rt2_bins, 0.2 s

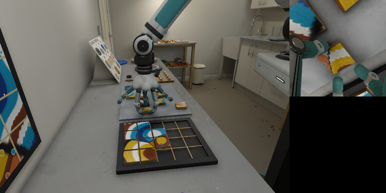R 605 112 34, 0 0 -100, -29 96 0, 55, tips 0 -36 147, 111 -36 131, 21 29 147, -21 29 146, -112 -36 129. Camera 451 714 364, 23 -88 -41, -97 -24 -4

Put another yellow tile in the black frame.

0 128 128 124 128 128 128 166 128 128 128 128 128 128 128 128 128 128 128 128 128 128 128
